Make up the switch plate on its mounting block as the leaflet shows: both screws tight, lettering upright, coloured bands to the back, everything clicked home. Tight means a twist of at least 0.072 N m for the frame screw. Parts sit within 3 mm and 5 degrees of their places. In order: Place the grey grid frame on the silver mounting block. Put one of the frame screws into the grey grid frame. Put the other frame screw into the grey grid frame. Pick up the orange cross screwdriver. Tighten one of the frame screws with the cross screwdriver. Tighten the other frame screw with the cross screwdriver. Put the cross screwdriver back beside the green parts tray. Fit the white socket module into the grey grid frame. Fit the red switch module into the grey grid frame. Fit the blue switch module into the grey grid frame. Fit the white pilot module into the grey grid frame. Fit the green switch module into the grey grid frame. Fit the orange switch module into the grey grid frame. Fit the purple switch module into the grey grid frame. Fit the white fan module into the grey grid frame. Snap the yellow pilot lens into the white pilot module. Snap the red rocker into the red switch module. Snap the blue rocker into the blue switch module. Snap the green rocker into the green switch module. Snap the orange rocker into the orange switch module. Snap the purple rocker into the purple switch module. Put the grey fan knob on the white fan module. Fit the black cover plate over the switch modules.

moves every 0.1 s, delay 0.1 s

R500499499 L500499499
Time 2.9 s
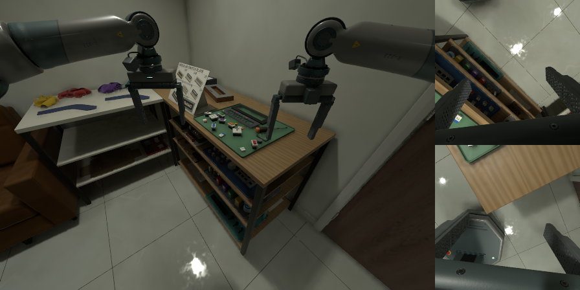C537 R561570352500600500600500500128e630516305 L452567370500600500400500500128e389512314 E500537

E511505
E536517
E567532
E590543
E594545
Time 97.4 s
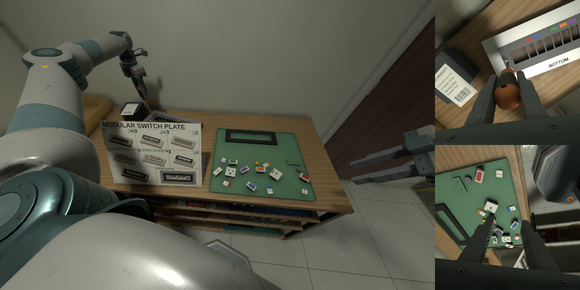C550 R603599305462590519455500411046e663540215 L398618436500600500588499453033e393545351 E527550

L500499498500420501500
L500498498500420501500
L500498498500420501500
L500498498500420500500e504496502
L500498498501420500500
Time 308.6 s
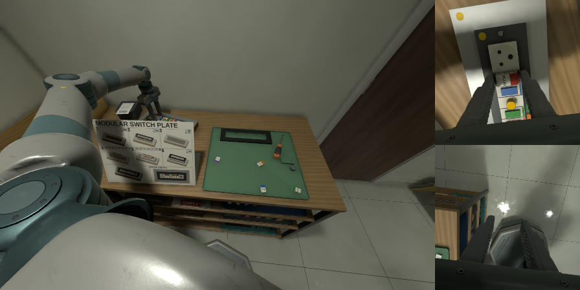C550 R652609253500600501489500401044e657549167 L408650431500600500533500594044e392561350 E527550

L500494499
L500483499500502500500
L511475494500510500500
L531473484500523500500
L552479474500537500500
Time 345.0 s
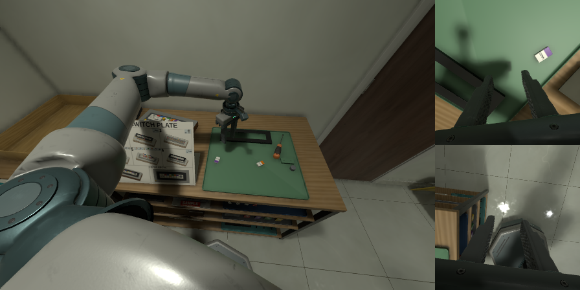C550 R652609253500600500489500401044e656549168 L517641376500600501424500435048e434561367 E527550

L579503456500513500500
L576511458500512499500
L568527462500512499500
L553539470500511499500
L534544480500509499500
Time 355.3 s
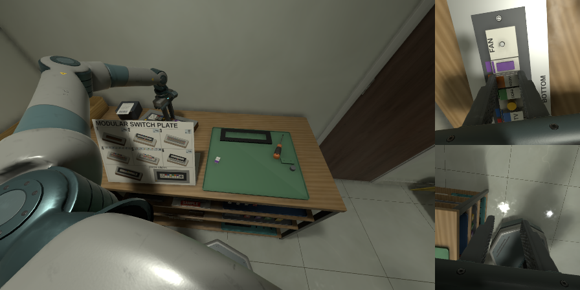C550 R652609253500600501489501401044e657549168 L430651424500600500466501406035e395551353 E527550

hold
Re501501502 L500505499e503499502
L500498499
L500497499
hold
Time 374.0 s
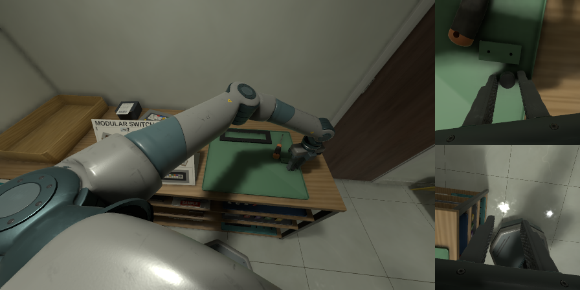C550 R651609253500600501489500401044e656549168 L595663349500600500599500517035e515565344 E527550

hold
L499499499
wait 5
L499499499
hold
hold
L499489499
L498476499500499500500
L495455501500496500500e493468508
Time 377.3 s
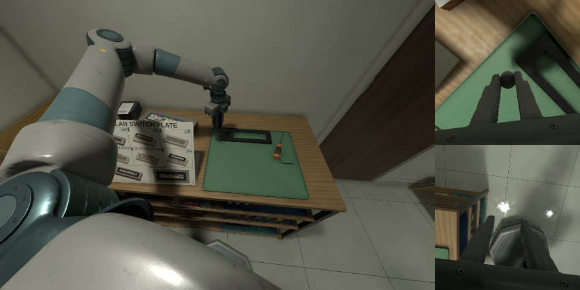C550 R652609253499600501489501401044e656549167 L498637393500600500564500577024e424539364 E527550

L418499537500485501500
L418500536500485501500e457505483
L419500536500485500500e461505483
L420501535500485500500e467506485
L425502534501486500500e474507488
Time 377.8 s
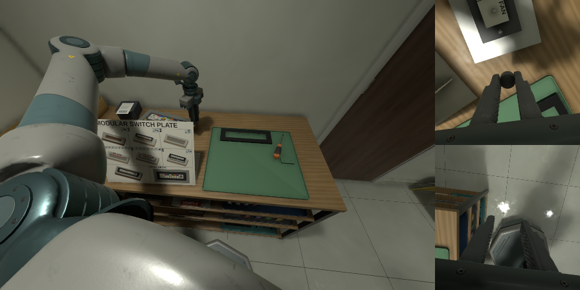C550 R652608253500600501489500401044e656549167 L467637408500600499547501588024e404541358 E527550

L438507527501489501500
L456511519501493501500
L474514510
L488514505
L495514501500499500500
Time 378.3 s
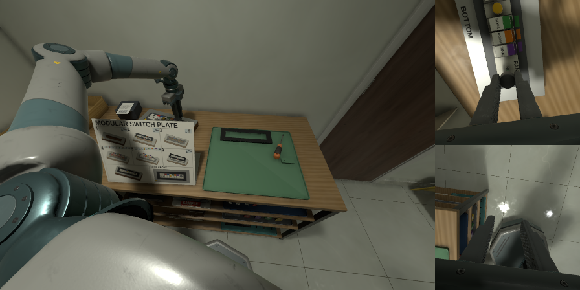C550 R652608253500600501489500401044e657549168 L445640418500600500535500594024e397544354 E527550

L499512500
L499509499
L500505499
L500501499501500500500
hold
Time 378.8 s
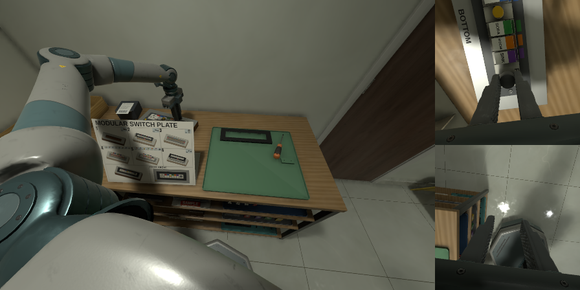C550 R652608253500600500489500401044e657549168 L444645418500600499534501594024e397546354 E527550

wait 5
L500499500
hold
hold
hold
L500502499
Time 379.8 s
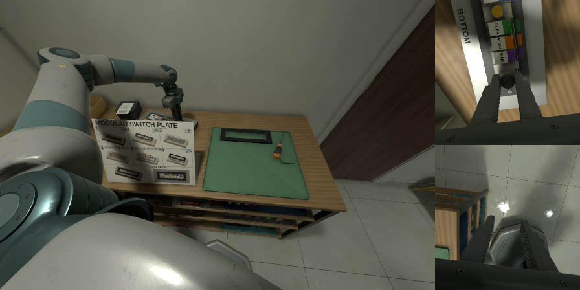C550 R652608253500600500489500401044e657549168 L444645418500600500534500594024e397546354 E527550

L500505498
L500507498
L500508499
L500509499
L499509499
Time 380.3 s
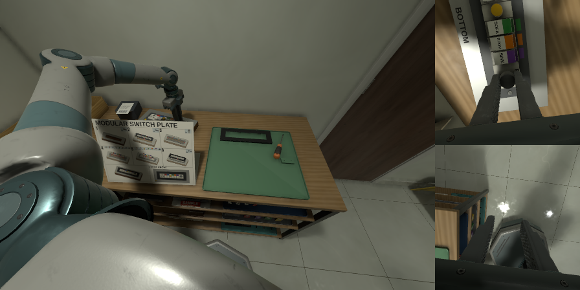C550 R652608253500600501489500401044e657549168 L444647418500600500534500594024e397547355 E527550

L499509499
L499508499
L500509499
L500511499
L499512499
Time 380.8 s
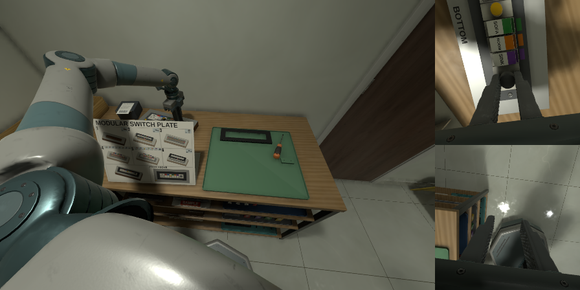C550 R652608253500600501489501401044e657549168 L444649419500600501534500594024e398548356 E527550

L499511499
L499505499
L499499499
L499498499
hold
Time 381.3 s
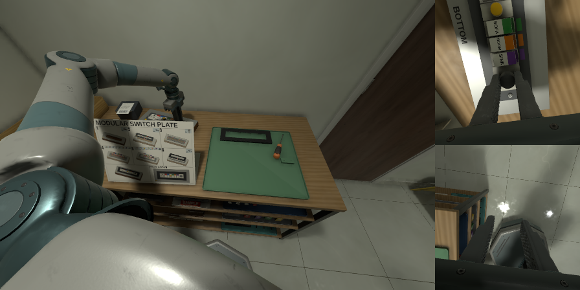C550 R652609253500600500489500401044e657549168 L444649419499600500534500594024e398548356 E527550

hold
hold
hold
hold
L500498499500500500510
hold
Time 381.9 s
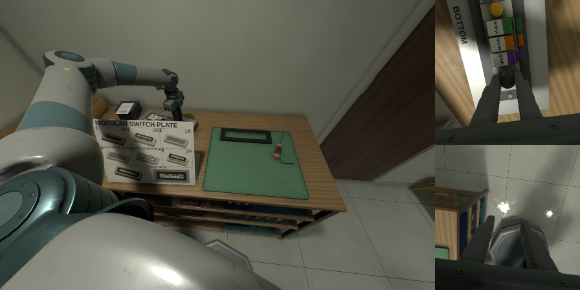C550 R652608253500600500489500401044e657549167 L444649418500600500534500594024e398548355 E527550

hold
hold
L500494499
L499484499
L509475499500499500500
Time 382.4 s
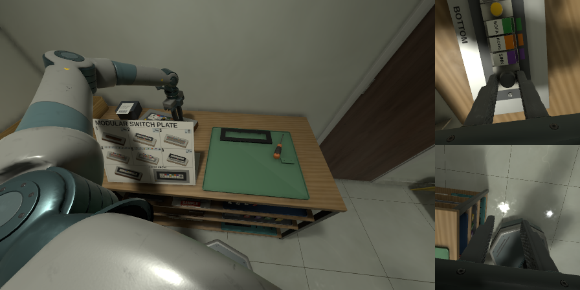C550 R652608253500600500489500401044e657549167 L444648418500600500534500594034e398548355 E527550

L527470498500497500500
L549474498500495500500e528486513
L567482497500494500500e543489520
L578490497500493500540e554491523
L583496497500492500540
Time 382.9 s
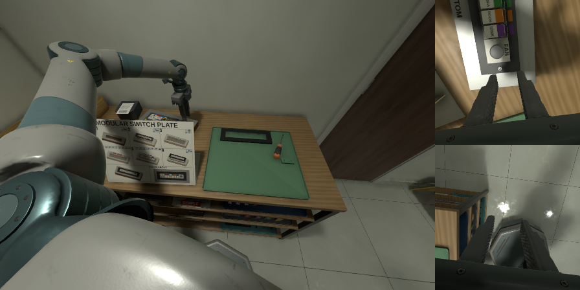C550 R652608253500600500489500401044e657549168 L462640418500600500528500596046e407543359 E527550

L585498497500492500540
L585499496500492499534
L586500496500492499500
L585501496500492499500
L582509496500492500500
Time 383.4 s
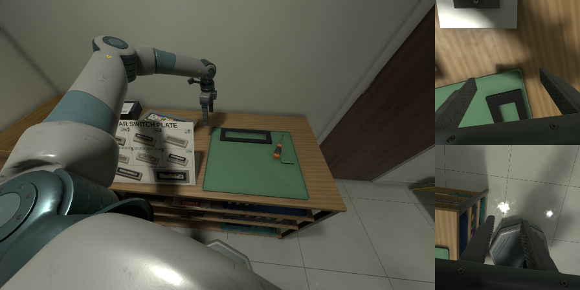C550 R652608253500600500489500401044e656549167 L491639417500600500519500598108e427543365 E527550

L575521496500492500500
L559530497501493500500
L538535498501495499500
L519529499501497499500
hold
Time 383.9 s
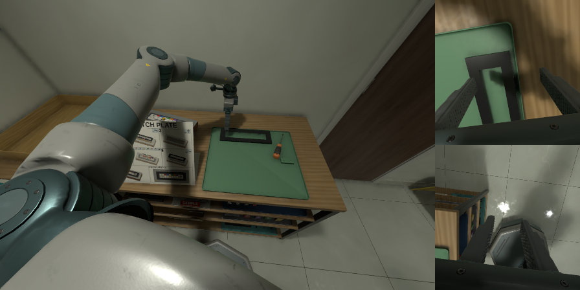C550 R651609253500600500489500401044e656549167 L516648416499600499509501600108e451550368 E527550

L501508499
hold
hold
hold
hold
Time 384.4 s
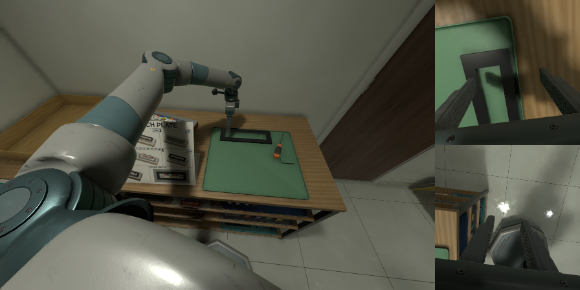C550 R652609253500600501489501401044e656549167 L517652417500600500509500600108e454553368 E527550

hold
hold
L497499500
hold
hold
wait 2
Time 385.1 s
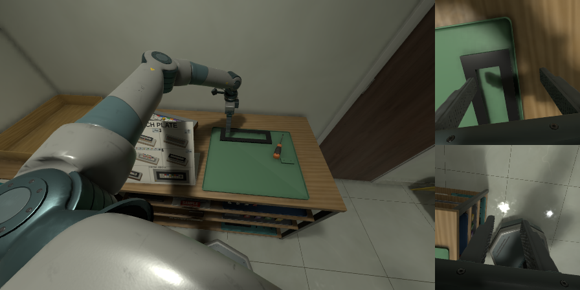C550 R652609253500600501489500401044e656549167 L517652417500600500509500600108e454553368 E527550

L506497498
L514495498
L521497498
L523501498
L517503498
hold
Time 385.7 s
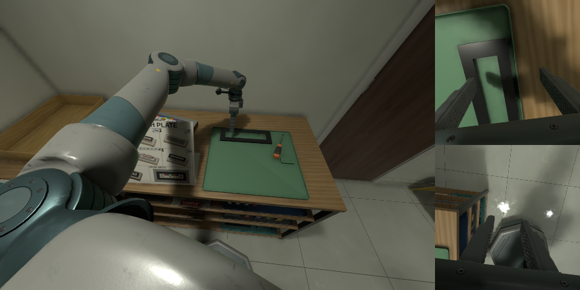C550 R652609253500600501489500401044e656549167 L523651416500600500509500600108e459553368 E527550

hold
hold
L499499499
hold
hold
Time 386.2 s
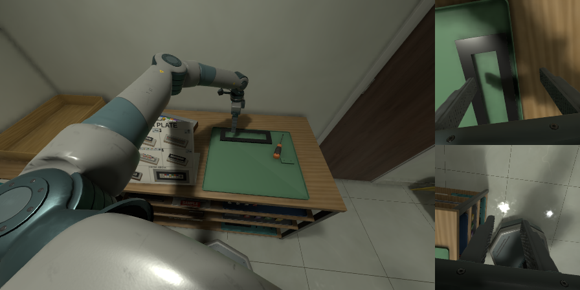C550 R651608253500600501489501401044e656549167 L525652416500600500509500600108e461554368 E527550

hold
hold
L499499499
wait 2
L511500500
L523502501
L540505502
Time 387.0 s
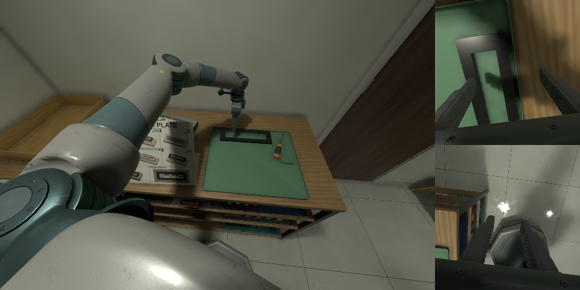C550 R652608253500600501489500401044e656549167 L525652416500600500509500600108e462554367 E527550

L550508503
L546514502
L535521501
L519527500
L508528499
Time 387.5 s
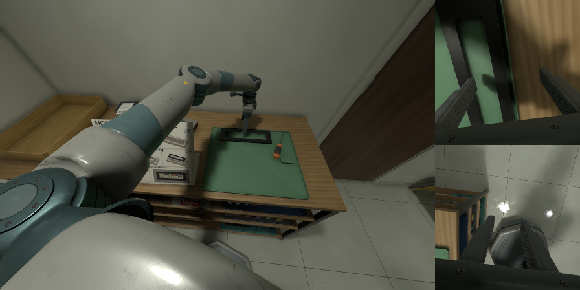C550 R651609253499600500489500401044e656549167 L541656417499600499509501600108e481562363 E527550

L501521497
L499512494
L498504487
L497500481
L496498479e484487508
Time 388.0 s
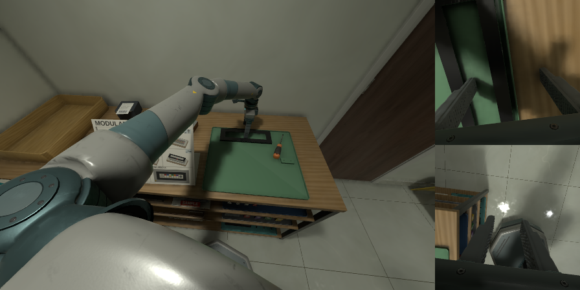C550 R651609253500600501489500401044e656549167 L544664416500600500509500600108e484567361 E527550

L496498480
L497498486
L498497492
L498490499
L499481503
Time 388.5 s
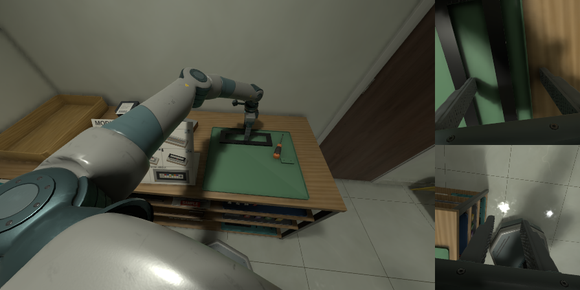C550 R651608253500600501489500401044e656549167 L543663410500600500509500600108e480563363 E527550

L499475503
L499475500
L500480492
L501486484
L504492477
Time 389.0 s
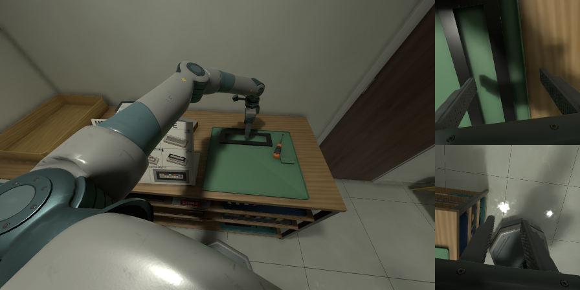C550 R651608253500600501489500401044e656549167 L543656410500600500509500600108e477557364 E527550

L505497473
L506500474
L505501477
L503501484
L501501491
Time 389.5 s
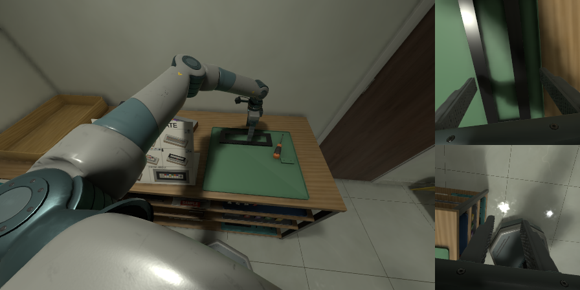C550 R651608253500600501489500401044e656549167 L546655402500600500509500600108e476554365 E527550

hold
hold
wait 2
L494506499
L489512500
L486519500
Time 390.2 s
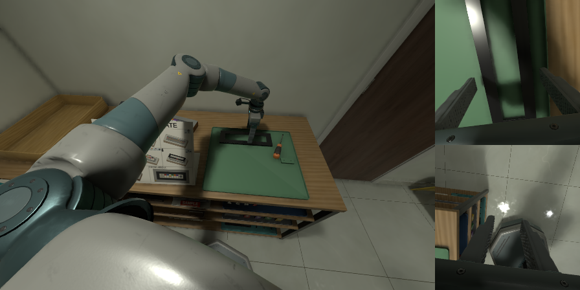C550 R651608253500600501489500401044e656549167 L546655400500600500509500600108e475554365 E527550

L487521500
L491518500
L495512499
L497506499
hold
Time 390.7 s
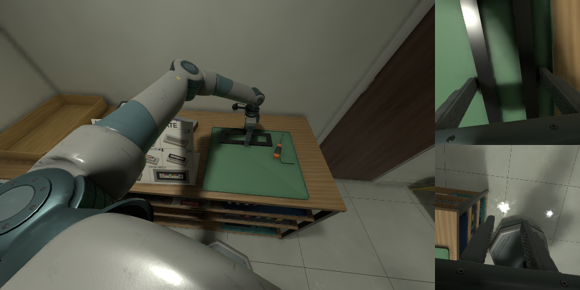C550 R651608253500600501489500401044e656549167 L542663400500600500509500600108e473558365 E527550

hold
L498499500500500500460
L499499500500500500460
L499499500500500500460
L499499499500500500490
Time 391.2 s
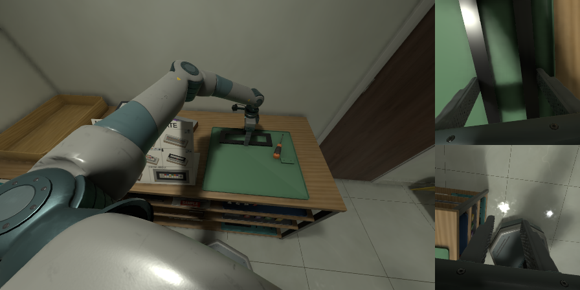C550 R651608253500600501489500401044e656549167 L542663400500600500509500600095e473559365 E527550

L499499499500500500490
L499499499500500500490
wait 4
L498488499
L498475500
L495454501500501499500
L489438501500502500500
L473432505500503500500
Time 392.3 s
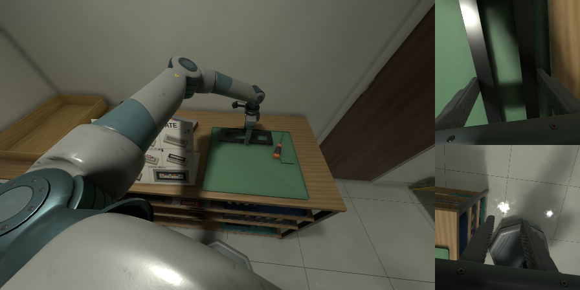C550 R651608253500600500489500401044e656549167 L542658400500600500509500600095e472555366 E527550

L455436508500504500500
L437454513499505500500
L424471516499505500500e435479502
L416486518499505500500e434488500
L413494518500505500500
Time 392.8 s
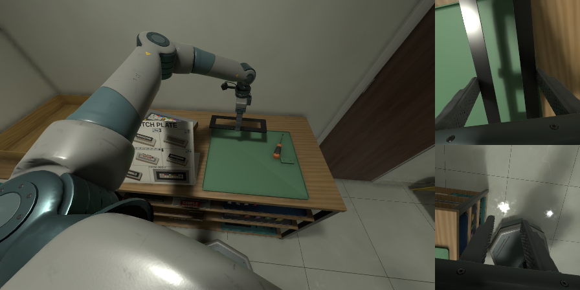C550 R651608253499600501489501401044e656549168 L526637404500600500514500599095e453540368 E527550

L413497518500505500500
L412499518500505500500
L412499518500505500500
L412500518500505501500
L412500518500504501500
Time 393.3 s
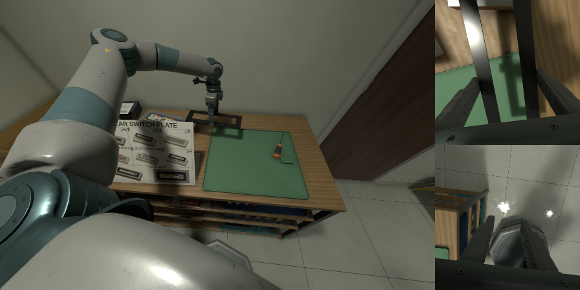C550 R652608253500600501489501401044e656549167 L489635412501600500522500598095e421539364 E527550

L412500519500504501500e450503483
L412499519500504500500
L412499518500505500500
L412499518500505500500
L412499518500505500500
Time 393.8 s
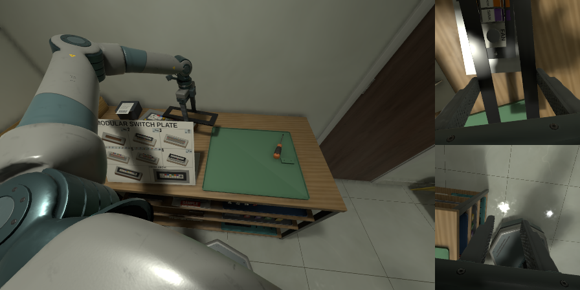C550 R652608253500600501489500401044e656549167 L456635419501600500528500596095e401541356 E527550

L414501518500505501500
L420504517500504501500
L437511513501503501500
L457516508501502501500
L477518504
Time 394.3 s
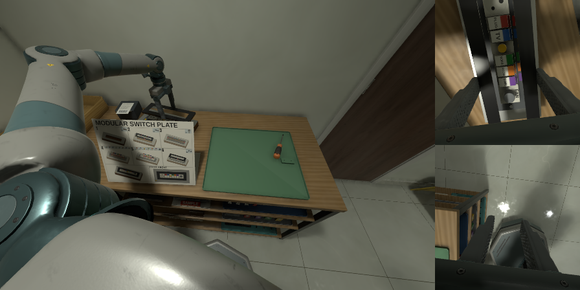C550 R652608253500600501489501401044e657549168 L428637425500600499533501594095e393545351 E527550

L490516501e504506503
L496515500e506503504
L499513499e506503504
hold
hold
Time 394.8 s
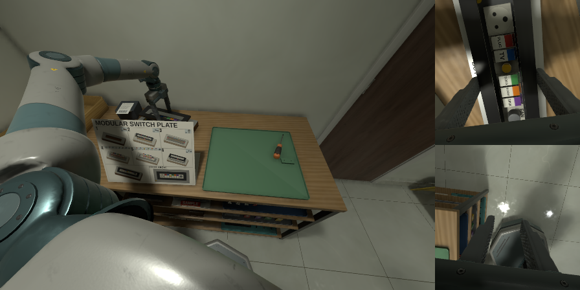C550 R652608253500600500489500401044e657549168 L422644426500600500534500594095e392547351 E527550

L500501499
hold
hold
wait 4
L500504499
L500510499
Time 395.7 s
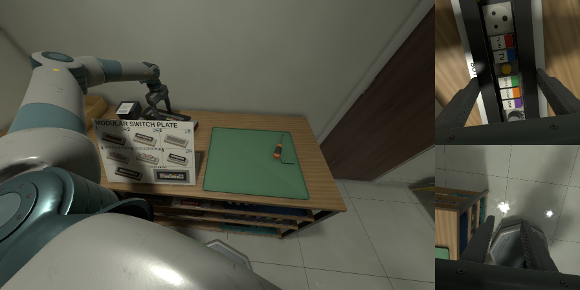C550 R652608253500600500489500401044e657549168 L422645426500600500534500594095e393548352 E527550

L500515499
L500517499
L500514499
L500512498
L500512499
